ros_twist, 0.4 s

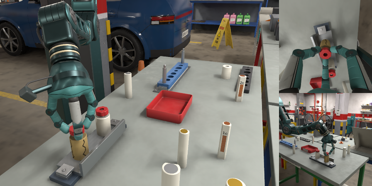R 458 -286 951, 0 0 -100, -94 33 0, 32, tips 0 -24 152, 21 12 152, -22 13 152. Base. Camera 894 -466 1246, -69 59 -42, 66 75 -2

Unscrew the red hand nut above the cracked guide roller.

twist: {linear: {x: -0.001, y: 0.000, z: -0.001}, angular: {x: 0.02, y: 0.01, z: 1.48}}
gripper: {position: 0.013}
thumb: {thumb_x: 0.000, thumb_y: 0.026, thumb_z: -0.011}
index: {index_x: -0.031, index_y: -0.018, index_z: -0.015}
middle: {middle_x: 0.029, middle_y: -0.018, middle_z: -0.015}
cmd_vel: {linear: {x: 0.000, y: 0.000}, angular: {z: 0.000}}
